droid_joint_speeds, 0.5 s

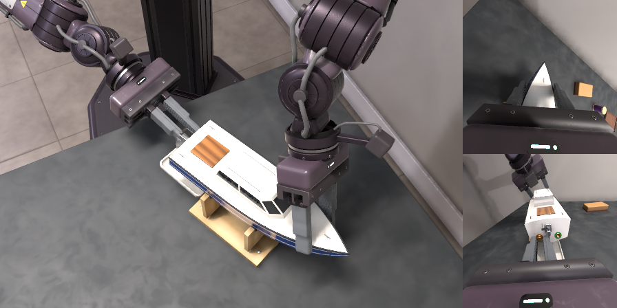R joints 47 11 -88 85 2 -11 -128, 467 265 68, 38 89 -27, 92 -40 -3, 13. L joints 66 74 -72 90 -56 -28 -12, 585 497 99, 50 26 -82, 85 -35 40, 56. Torso joints 720. Camera 915 474 781, -51 -16 -85, -31 95 1

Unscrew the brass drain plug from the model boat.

[-0.46, -0.08, 0.56, 0.01, -0.31, -0.03, 1.22, 0.88, 0.00, 0.00, 0.00, 0.00, 0.00, 0.00, 0.00, 0.55, 0.000]
